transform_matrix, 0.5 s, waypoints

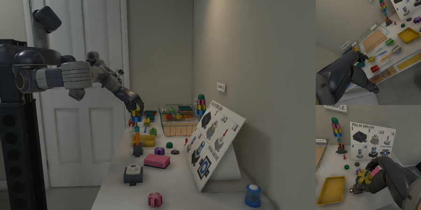R 491 -65 988, 22 33 -92, 86 -51 2, 47, tips 15 13 125, 24 74 126, 6 74 126, -10 42 59, -21 40 54. L 292 407 1070, 0 0 -100, -100 0 0, 96, tips 15 12 123, 21 -106 124, 4 -106 125, -13 -107 122, -28 -104 102. Base. Camera 572 -1153 1204, 3 98 -17, 100 -3 -2
right matrix: 0.465 0.858 0.217 0.491 0.792 -0.513 0.331 -0.065 0.395 0.019 -0.918 0.988; gripper: 0.047; thumb: 0.015 0.013 0.125; index: 0.024 0.074 0.126; middle: 0.006 0.074 0.126; ring: -0.010 0.042 0.059; little: -0.021 0.040 0.054
left matrix: 0.000 -1.000 -0.002 0.292 -1.000 0.000 -0.004 0.407 0.004 0.002 -1.000 1.070; gripper: 0.096; thumb: 0.015 0.012 0.123; index: 0.021 -0.106 0.124; middle: 0.004 -0.106 0.125; ring: -0.013 -0.107 0.122; little: -0.028 -0.104 0.102
base: 0.000 0.000 0.000

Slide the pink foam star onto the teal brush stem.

right matrix: 0.464 0.859 0.216 0.468 0.793 -0.512 0.331 -0.100 0.395 0.018 -0.918 1.010; gripper: 0.073; thumb: 0.015 0.003 0.125; index: 0.024 0.090 0.126; middle: 0.006 0.091 0.126; ring: -0.010 0.042 0.062; little: -0.020 0.038 0.057
left matrix: 0.000 -1.000 0.000 0.292 -1.000 0.000 -0.002 0.407 0.002 0.000 -1.000 1.070
